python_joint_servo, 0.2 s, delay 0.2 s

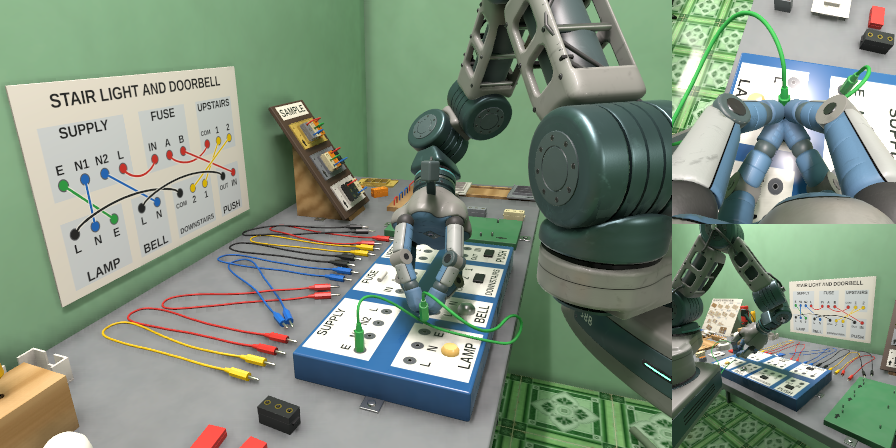R joints -15 107 33 122 -44 65 12, 347 -96 87, 32 68 -66, 45 -72 -53, 2, tips 0 -12 158, 13 0 159, 0 8 157, -9 0 157. Torso joints 571. Base. Camera 551 448 396, -16 -93 -33, -98 18 -5
arm.servo_j([-0.267, 1.864, 0.573, 2.135, -0.777, 1.128, 0.216])
arm.gripper.move(0.002)
arm.move_thumb(0.000, -0.012, 0.158)
arm.move_index(0.013, 0.000, 0.159)
arm.move_middle(0.000, 0.008, 0.157)
arm.move_ring(-0.009, 0.000, 0.157)
torso.move(0.571)
base.move(0.000, 0.000, 0.000)

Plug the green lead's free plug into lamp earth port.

arm.servo_j([-0.269, 1.861, 0.609, 2.119, -0.752, 1.111, 0.191])
arm.gripper.move(0.000)
arm.move_thumb(0.000, 0.007, 0.147)
arm.move_index(-0.016, 0.000, 0.140)
arm.move_middle(0.000, -0.015, 0.141)
arm.move_ring(0.014, 0.000, 0.141)
